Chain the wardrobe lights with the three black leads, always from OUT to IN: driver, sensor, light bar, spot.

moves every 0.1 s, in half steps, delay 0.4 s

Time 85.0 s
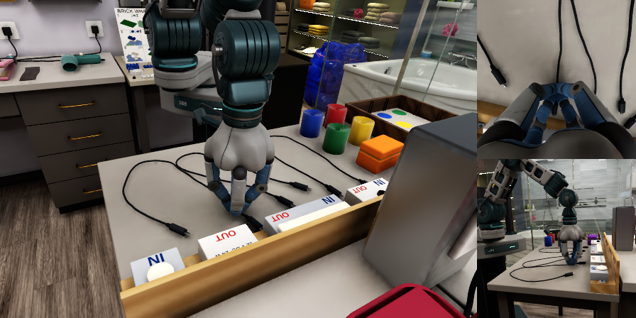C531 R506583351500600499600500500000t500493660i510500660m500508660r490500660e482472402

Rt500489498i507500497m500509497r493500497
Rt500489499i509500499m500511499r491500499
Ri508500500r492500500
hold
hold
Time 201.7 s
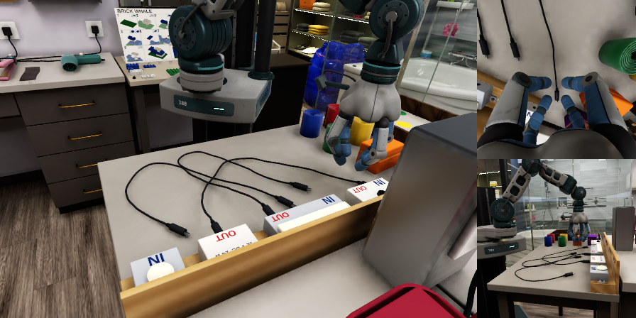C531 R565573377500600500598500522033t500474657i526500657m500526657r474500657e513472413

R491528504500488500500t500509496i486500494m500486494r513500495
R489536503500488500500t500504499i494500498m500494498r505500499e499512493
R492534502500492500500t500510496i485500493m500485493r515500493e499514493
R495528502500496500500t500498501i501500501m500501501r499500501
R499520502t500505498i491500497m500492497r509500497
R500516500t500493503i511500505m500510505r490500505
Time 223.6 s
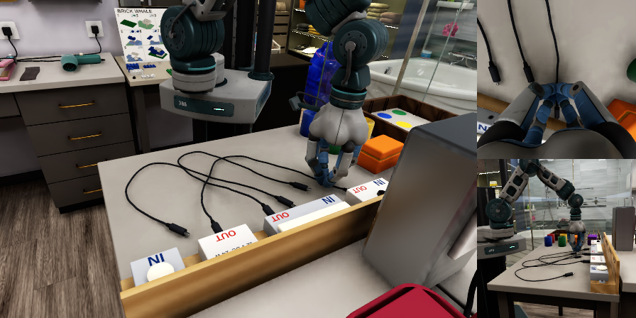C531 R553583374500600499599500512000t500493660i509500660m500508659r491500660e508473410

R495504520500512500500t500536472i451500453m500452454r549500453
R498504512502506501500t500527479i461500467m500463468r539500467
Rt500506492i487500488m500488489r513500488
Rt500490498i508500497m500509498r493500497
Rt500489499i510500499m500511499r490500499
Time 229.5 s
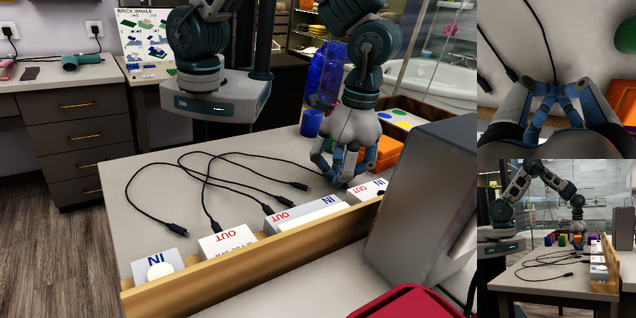C531 R559583375500600500599500486006t500489651i506500649m500514654r486500654e513475410

R515466490497520496500
R516472488497520498500
R515480486498514499500
R513492485500508500500
R508498486
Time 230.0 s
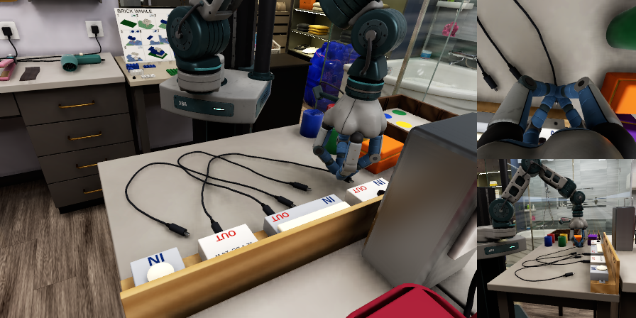C531 R560578374500600499598500481006t500490651i505500649m500514654r486500654e512473411

R504502493t500514491i480500484m500469476r532500476
R501500498t500508495i487500490m500475483r525500483
Rt500503498i495500496m500483490r518500489
Rt500497501i503500501m500491495r509500495
Rt500492504i511500505m500499500r500500499
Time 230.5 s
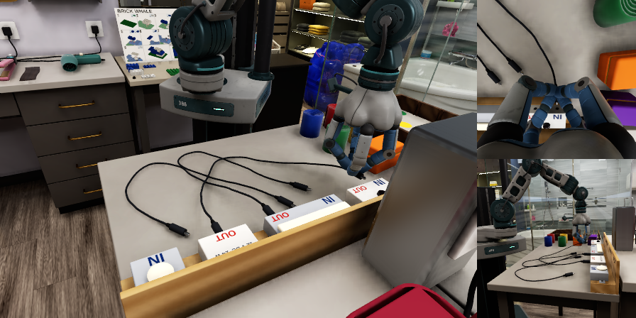C531 R563574370501600498595498470006t500489651i505500649m500514654r486500654e513473411

Rt500490504i514500506m500503501r496500501
Ri511500505
Rt500508496i489500494m500487492r514500492
Rt500522487i469500478m500469478r531500478
Rt500498503i504500504m500503504r497500504
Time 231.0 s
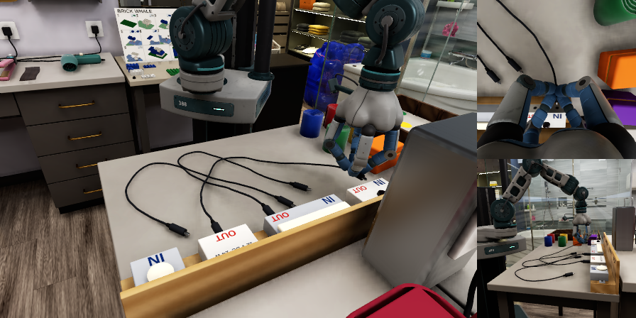C531 R563574370501600497595498470011t500485653i509500651m500515654r486500654e513473411

Rt500492506i509500507m500507506r492500507
Rr493500506
Rt500500501i502500502
Rt500506497i491500495m500491495r510500495
Rt500518490i473500483m500473483r527500483
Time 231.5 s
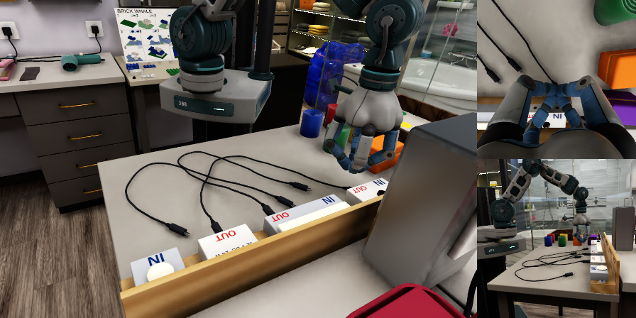C531 R563574370501600497595498470004t500488652i510500651m500510652r490500652e513473411

Rt500501501i500500501m500501501r499500501
R495500502500492500500t500495504i508500505m500508504r491500504
R489498503500480500500t500490503i513500504m500512503r487500503
R481498505502468501500t500489501i513500502m500512501r487500501
R475498507502458501500m500510500r490500500
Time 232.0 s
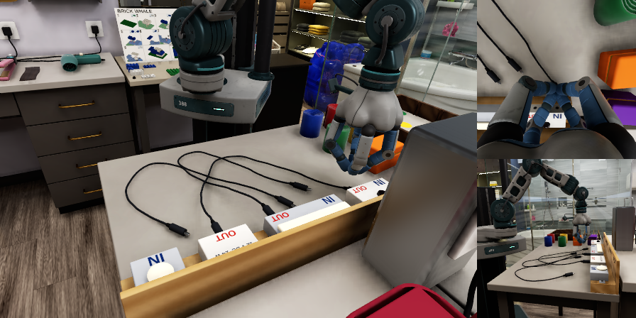C531 R563574370501600497595498470003t500488653i510500653m500510654r491500654e513473411

R473498508502454501500m500506500
R475498509502456501500m500502500r498500500
R478498506501462503500
R481498505501468503500
R486498504502476501500
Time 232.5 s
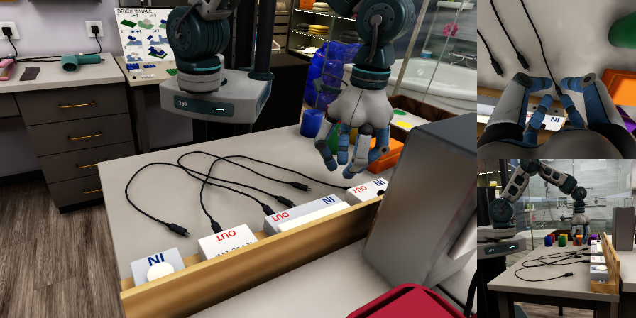C531 R559574371501600499600499496031t500475657i525500658m500525657r475500657e510472411

R491500504502484501500
R495500502
R498500499500498500500
hold
hold
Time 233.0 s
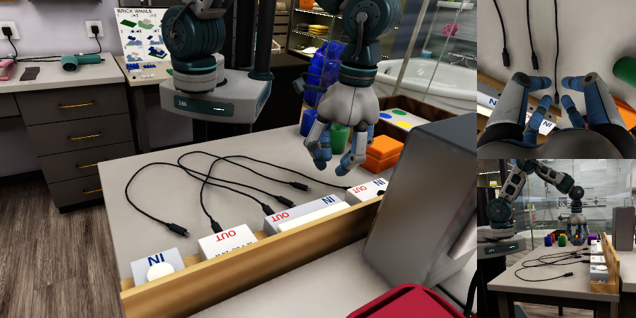C531 R554573373500600500596500527033t500474657i526500658m500526657r474500657e506471412

hold
R498514499t500502500i497500499m500498500r502500500
R497528496500502500500t500508497i488500495m500489496r511500496
R498534495t500503499i494500498m500495499r505500499
R499534497t500508496i487500494m500487494r513500494
R500528500t500497501i505500502m500504502r496500502
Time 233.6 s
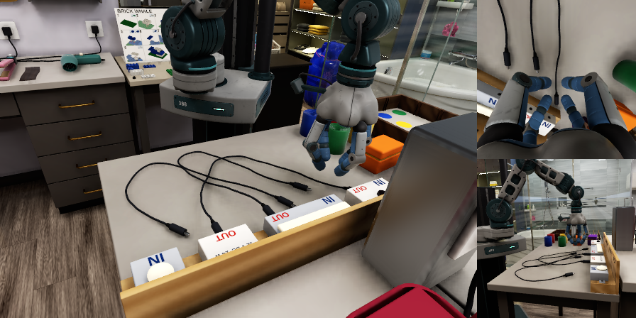C531 R554573373500600500596500529033t500474657i526500658m500526657r474500657e505471412

R500520500t500497502
R500514500t500495503m500508504
R500510500i504500502
hold
hold
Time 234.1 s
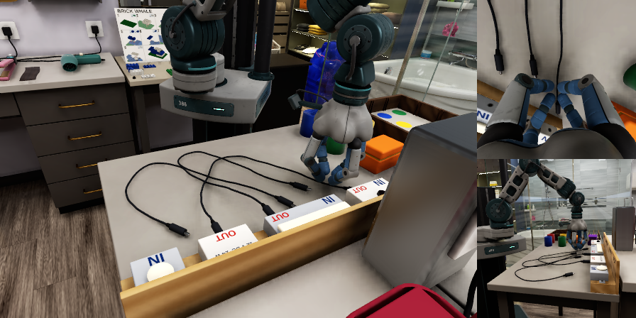C531 R553581372500600500596500528016t500481655i516500653m500516654r484500654e508474409

Rt500505500i496500500m500495500r504500500
hold
Rt500505500i495500500m500495500r504500500
Rt500505500i496500500m500495500r504500500
Rt500505500i496500500m500495500r504500500
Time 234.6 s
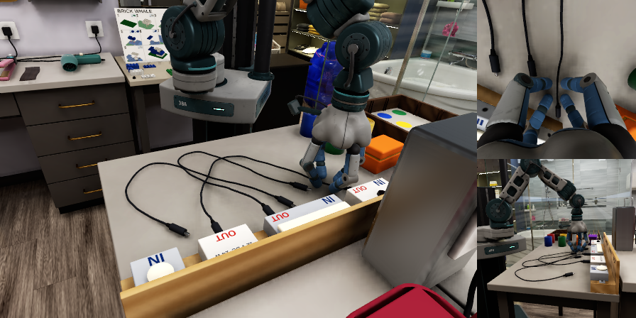C531 R553583372500600500596500528028t500476658i524500657m500523658r477500657e509474408

Rt500505500i495500500m500495500r504500500
Rt500506500i495500500m500495500r504500500
Rt500505500i495500500m500495500r504500500
Rt500506500i495500500m500495500r504500500
Rt500506500i495500500m500494500r505500500
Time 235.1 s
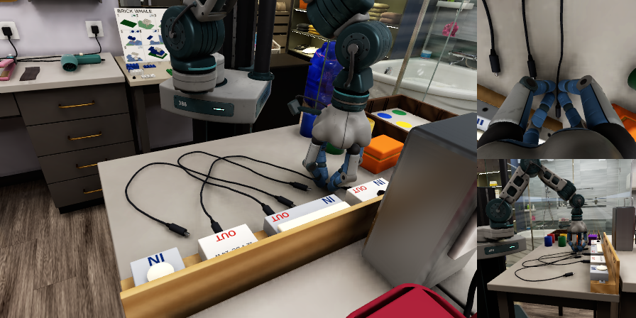C531 R553583372500600500596500528012t500485658i517500657m500516658r483500657e509474408

Rt500506500i494500500m500494500r505500500
R500502500t500508499i493500499m500493499r506500500
R501504503500502500500i492500498m500491498r507500499
R500504512500512500500i490500498r509500499
R501506523500522500500i489500497r510500497
